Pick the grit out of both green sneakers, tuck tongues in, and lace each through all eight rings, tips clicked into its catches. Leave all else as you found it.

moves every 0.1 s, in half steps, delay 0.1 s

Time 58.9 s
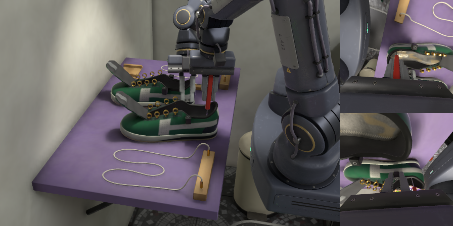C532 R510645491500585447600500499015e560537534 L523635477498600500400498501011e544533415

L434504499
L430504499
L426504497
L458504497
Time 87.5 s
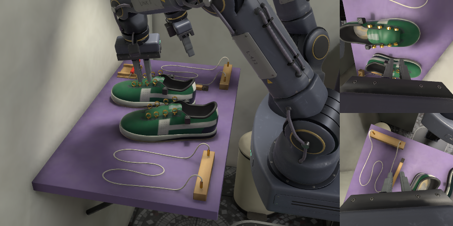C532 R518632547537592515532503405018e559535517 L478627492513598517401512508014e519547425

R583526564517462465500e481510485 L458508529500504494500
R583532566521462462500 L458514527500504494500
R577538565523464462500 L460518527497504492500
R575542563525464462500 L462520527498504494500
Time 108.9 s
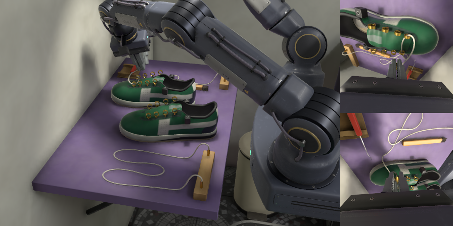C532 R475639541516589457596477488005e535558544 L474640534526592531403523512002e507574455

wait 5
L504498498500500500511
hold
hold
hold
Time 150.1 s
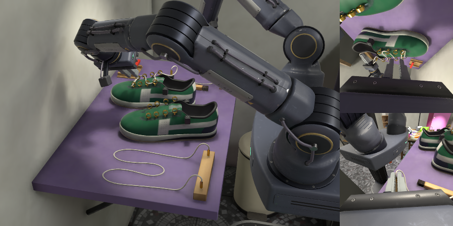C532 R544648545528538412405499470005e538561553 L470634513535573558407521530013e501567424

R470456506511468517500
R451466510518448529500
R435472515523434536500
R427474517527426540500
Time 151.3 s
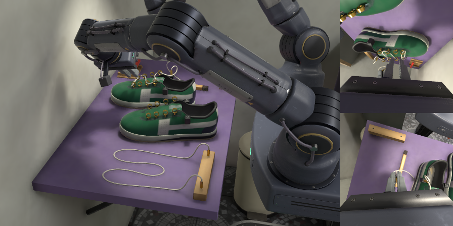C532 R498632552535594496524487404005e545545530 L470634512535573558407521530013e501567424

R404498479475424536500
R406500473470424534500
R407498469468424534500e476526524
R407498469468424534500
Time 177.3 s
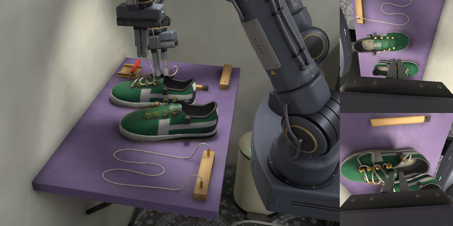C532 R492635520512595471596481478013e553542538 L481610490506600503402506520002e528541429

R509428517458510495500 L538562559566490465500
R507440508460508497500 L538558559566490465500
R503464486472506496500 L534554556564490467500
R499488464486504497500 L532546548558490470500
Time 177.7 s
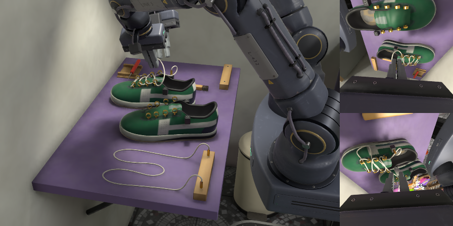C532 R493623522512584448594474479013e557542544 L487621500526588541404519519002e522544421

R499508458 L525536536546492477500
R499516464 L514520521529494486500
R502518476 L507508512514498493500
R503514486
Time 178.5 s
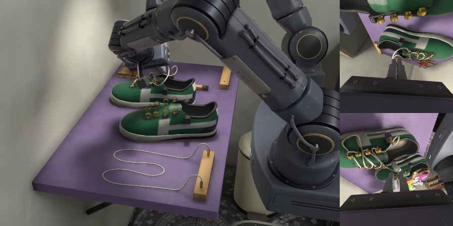C532 R492627513512582445593472479013e555543544 L491628507535568565406528521002e513553413

hold
hold
R502498500500500502487
hold
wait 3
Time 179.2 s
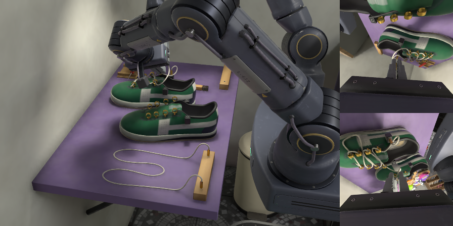C532 R492627513512582445594472479007e555543544 L491628507535568565406528521002e513553413

R502500500500500500500
hold
hold
L502498500502500500511
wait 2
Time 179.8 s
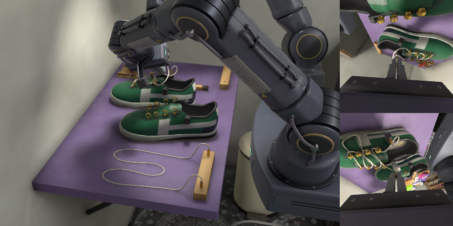C532 R492627513512582444594472479005e555543544 L491628507535567565406528521002e512553413

hold
R502498498
hold
L501498492
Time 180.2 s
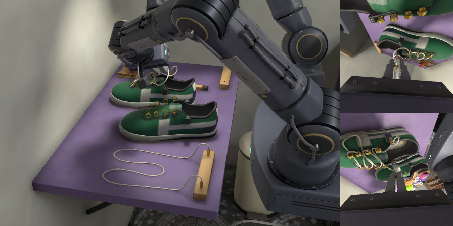C532 R492627513512582444594472479005e555543544 L491628507535567565406528521013e512553413

L499496480e508494495
R502500498504504496500 L499490464496500504500e517484487
R502500498509512491500 L504482452493500509500e530474478
R504502496519526481500 L516472445489502517500e550460474
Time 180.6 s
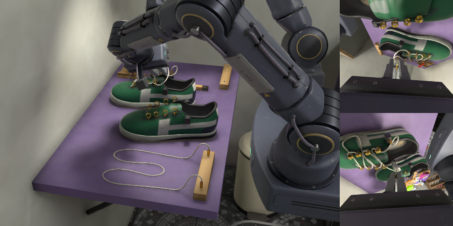C532 R492627513513583446592470475005e555542543 L491626501533570564406526521013e516549409

R506504494530540470500e491490457 L532466444482504525500
R505504492537550463500 L539464451480504528500
R505504490541554461500 L535464459480502526500
R505504492541554461500 L528472466484502521500
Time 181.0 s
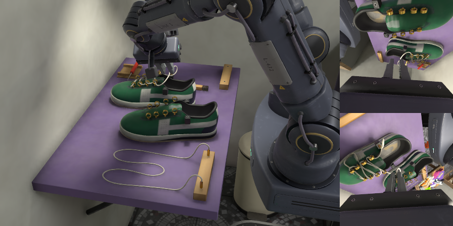C532 R493628511519591463568460439005e552541533 L497619490520582554403511520013e532539405

R507504491539552461500 L522478474487502517500
R509502491539554461500 L517484481491502511500
R509502489541554461500 L513488487493502509500
R509500489539554461500 L509492491
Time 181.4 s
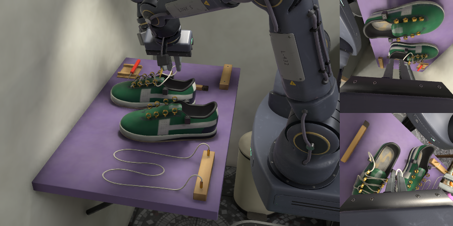C532 R494629510534592479528469409005e546543522 L501616486513587547402503521013e540535402

R509500487539554461500 L510492493496502504500
R509502489538550465500 L508492493496500504500
R509506489534542467500 L508494493496500504500
R507514491524532476500 L506496496
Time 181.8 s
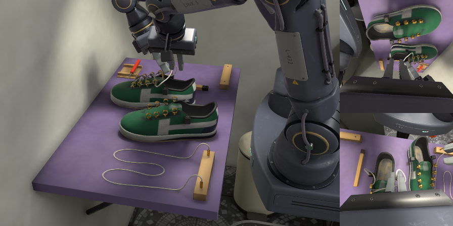C532 R496629507552585487488492401005e538549513 L502614485510589545402501521013e543534402

R506522496513520487500
R504524500506510494500 L502498500500500502500
R502520500
R502512500
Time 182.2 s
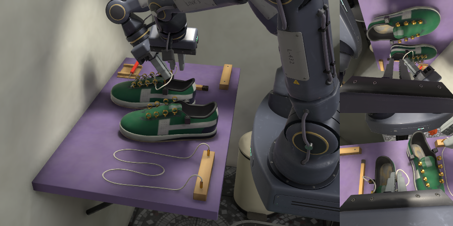C532 R496633507556582488479500402005e535552511 L502614484510589545402500521013e543534401

hold
L504498500
hold
hold
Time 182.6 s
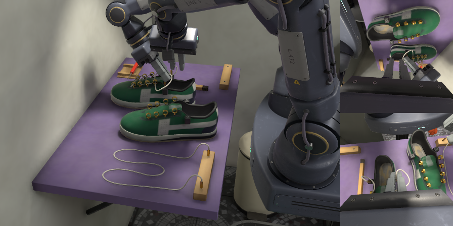C532 R496634507556582488479500402005e534553511 L502614484510589545402500521013e543534401

hold
R502502500
R502506500
R502510500e493508490
R502510500
R502508500
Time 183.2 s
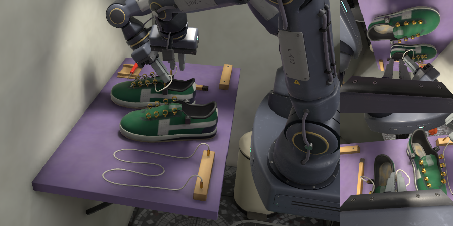C532 R496636507556582487479499402005e533554510 L502614484510589545402500521013e543534401

R502506500
R502506500
hold
R502502500500502500500
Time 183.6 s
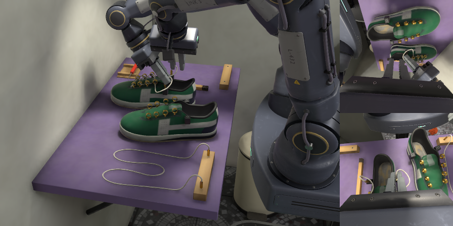C532 R496637507556582488479500402005e533554510 L502614484510589545402500521013e543534401

hold
hold
R502504500
R502506500
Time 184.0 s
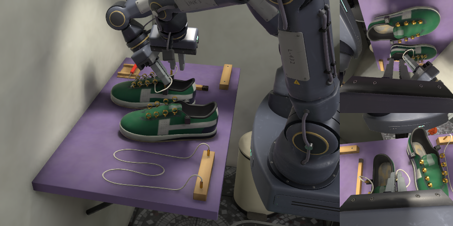C532 R496637507556582487478500402005e533554510 L502614484510589545402500521013e543534401

R502512500
R502516500
R502520500
R502520500
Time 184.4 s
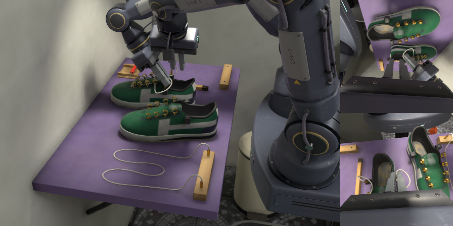C532 R496639506557581487478500402005e532554510 L502614484510589545402500521013e543534401

R502520502
R502520502
hold
hold
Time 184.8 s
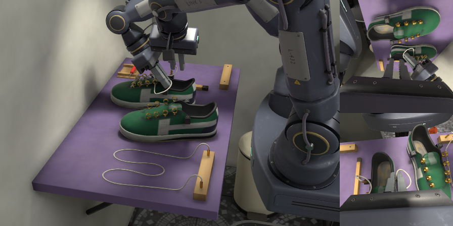C532 R496640506557581487478500402005e532555510 L502614484510589545402500521013e543534401

hold
R502500500500500500500
hold
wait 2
R502498500
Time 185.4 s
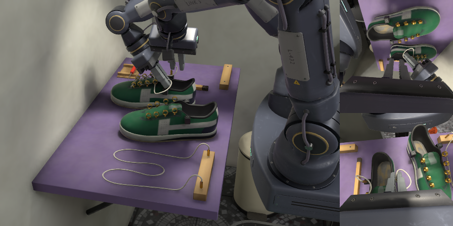C532 R496640506557581487478500402005e532555510 L502614484510589545402500521013e543534401

hold
hold
hold
R502498500500500500510 L502500500500500500505
R502498500500500500509
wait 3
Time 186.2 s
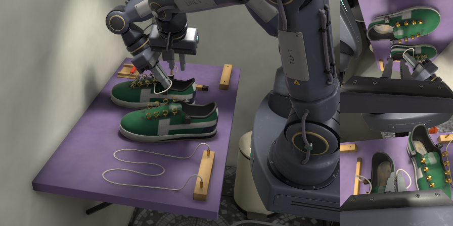C532 R496640506557581487478500402007e532555510 L502614484510589545402500521018e543534401

hold
hold
R496498502
R490492505502500504500
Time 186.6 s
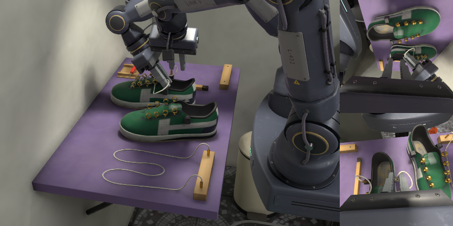C532 R496639506557581487478500402014e532555510 L502614484510589545402500521018e543534401

R482470505503500514500
R478448506504496526500 L504500496496500500500
R478436504501486536500 L505506482486496501500
R478444500497472540500 L507518459472490502500
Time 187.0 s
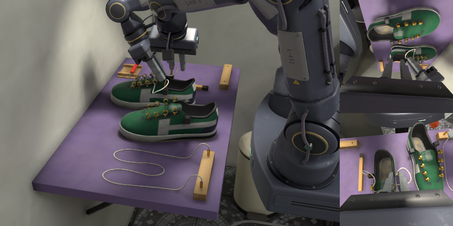C532 R492633508547588490480499402014e535552510 L502615483510590543402500521018e543534401

R478462496487450537500 L513534427450484504500
R477482492480430532500 L519546398432478503500
R477494492476420526500 L520550386422474504500
R479500489476416524500 L521554380418474502500
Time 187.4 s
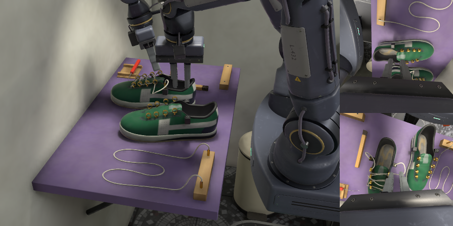C532 R486626506525597494527487405014e545543515 L505623464504600501400504505018e545533405

R481504489473416520500 L521554380420474500500
R483510489473418516500e494506527 L524554386424474498500
R485518487471418512500e482514525 L524558388423476494500
R487522485471424508500 L525556398427478491500
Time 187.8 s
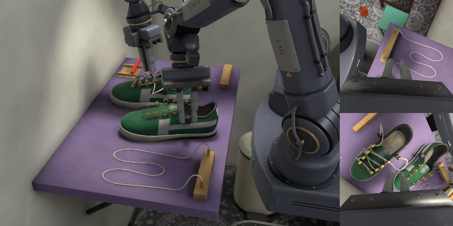C532 R483628504518598488573479435014e546543520 L509633443508589456401502487018e540534414

R489524489472430504500 L525554408435478489500
R493522490476442502500 L523546424447482490500
R498516494484460501500 L516532449463488493500
R500508496490474501500 L510520469478492496500
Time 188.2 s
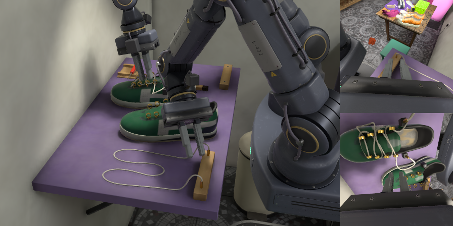C532 R480633502523595480594473479014e540548525 L513644426522562424404501473018e526543431

L505508486490496499500
R500500498
R502498498500500500500
R502500500
hold
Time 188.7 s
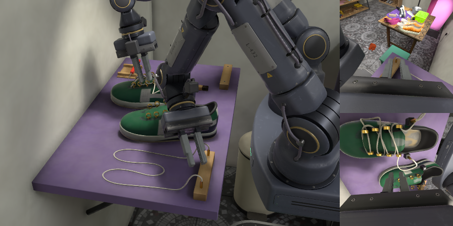C532 R480633502525595479595472487014e538550526 L513646423524556421404500471018e522546435

hold
L504500498
L504504494
L505510490
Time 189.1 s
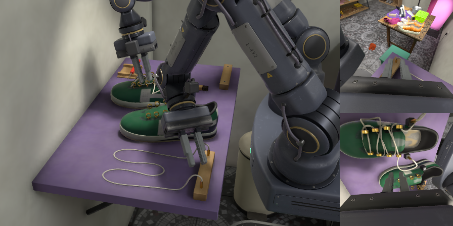C532 R480633502525595479595472487014e538550526 L513646423524556421404500471018e522546435

L507518481
L508524477
L508524475
L508520477
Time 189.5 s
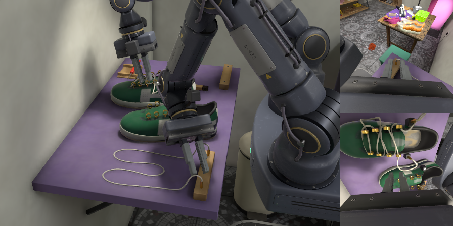C532 R480633502525595479595472487014e538550526 L515651418524556421404500471018e520548435

L507512483
L505508490500500500500
hold
hold
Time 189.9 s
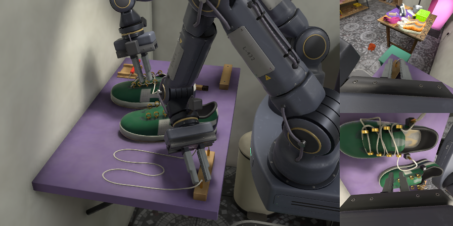C532 R480633502525595479595472487014e538550526 L515653416524556421404500471018e519549435

hold
L502500500500500500482
hold
hold
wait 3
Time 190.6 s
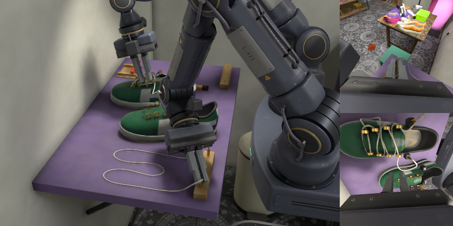C532 R480633502525595479595472487014e538550526 L515653416524556421404500471005e519549435

hold
hold
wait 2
L502488500
L502476500
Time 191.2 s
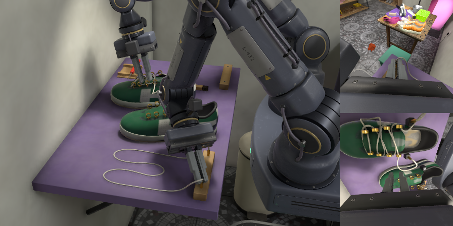C532 R480634502525595479595472487014e538550526 L515653416524556421404500471005e519549435

L500458502502500500500
L495446510508500497500
L476456530530502498500
L459470545550504498500
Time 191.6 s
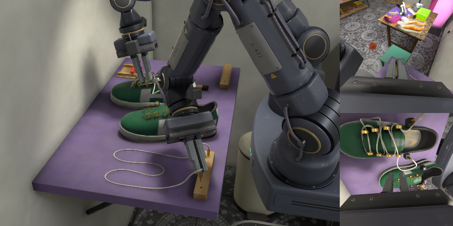C532 R480633502525595479595472487014e538550526 L514645417525560424404502471005e524544430

R502500496 L446478560568504497500
R502500494 L443482568576504496500
R503502484 L439486573578506498500
R504506474 L439488575578506498500
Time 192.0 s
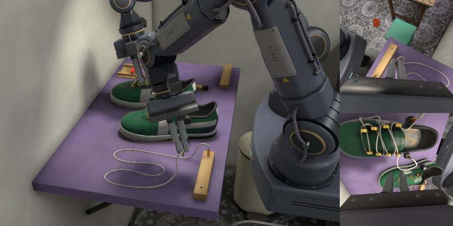C532 R480634500525595479595472487014e538550525 L501640432525591466404519481005e532538410

R507512461 L441494576578506496500
R506516449 L440498579580504496500
R507520437 L441504576578504496500
R509522431 L443506574578504498500
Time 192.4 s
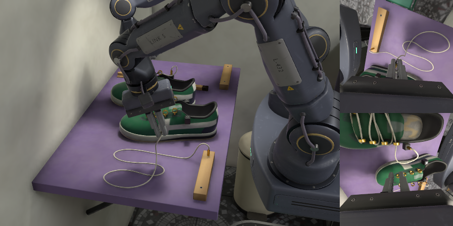C532 R481637490525595479595472487014e536551521 L489640448528594518404529498005e528542401

R509520435 L453510566568504499500
R508516447 L464514559558502498500
R505510464 L481520547544500497500
R505506480 L496524534530498498500
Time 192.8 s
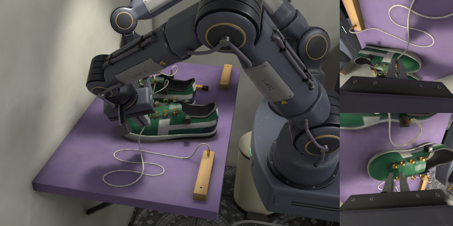C532 R482641480525595479595472487014e535552517 L481642459530580552405528511005e520549395

L506522524516498499500
L509516513508498499500
L506508506
hold
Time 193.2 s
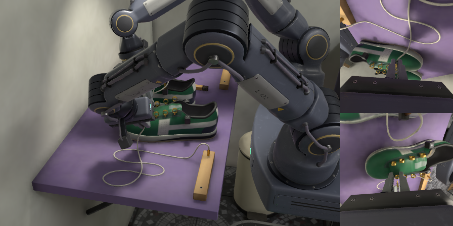C532 R482641478525595479595472487014e534552515 L481646463530574561405528513005e515555392

hold
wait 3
R502498502 L502498504
hold
hold
